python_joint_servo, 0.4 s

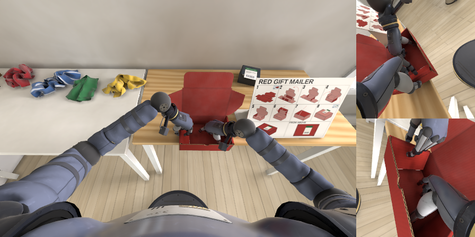R joints 11 42 -34 115 44 -60 -6, 435 -154 814, 1 -1 -100, 68 73 0, 68, tips 16 -10 122, 14 103 124, 7 43 74, -10 40 66, -21 40 59. L joints 39 18 -55 102 58 -83 -29, 426 -14 868, 1 14 -99, 0 99 14, 8, tips 16 -32 124, 16 -66 123, 7 -44 65, -10 -42 58, -22 -41 52. Torso joints 729. Base. Head 0 55. Camera 119 2 1430, 58 0 -82, 0 -100 0
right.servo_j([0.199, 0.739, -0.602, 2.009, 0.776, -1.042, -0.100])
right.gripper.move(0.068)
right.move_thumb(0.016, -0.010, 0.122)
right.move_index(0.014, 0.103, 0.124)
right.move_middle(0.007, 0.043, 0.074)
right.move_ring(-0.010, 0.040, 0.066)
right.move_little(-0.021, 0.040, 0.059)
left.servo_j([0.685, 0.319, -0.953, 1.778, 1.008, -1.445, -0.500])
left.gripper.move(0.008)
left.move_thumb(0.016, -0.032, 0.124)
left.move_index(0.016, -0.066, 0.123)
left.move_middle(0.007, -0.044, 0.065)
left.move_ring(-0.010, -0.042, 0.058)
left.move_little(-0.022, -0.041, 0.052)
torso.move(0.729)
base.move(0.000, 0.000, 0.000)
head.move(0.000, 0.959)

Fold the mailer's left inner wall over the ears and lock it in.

right.servo_j([0.206, 0.730, -0.619, 1.986, 0.773, -1.064, -0.103])
right.gripper.move(0.053)
right.move_thumb(0.017, -0.009, 0.122)
right.move_index(0.016, 0.091, 0.127)
left.servo_j([0.744, 0.248, -1.041, 1.695, 0.932, -1.538, -0.445])
left.gripper.move(0.014)
left.move_thumb(0.015, -0.029, 0.123)
left.move_index(0.017, -0.070, 0.123)
left.move_middle(0.007, -0.044, 0.066)
left.move_ring(-0.011, -0.042, 0.058)
left.move_little(-0.022, -0.040, 0.053)
torso.move(0.728)
head.move(-0.001, 0.959)
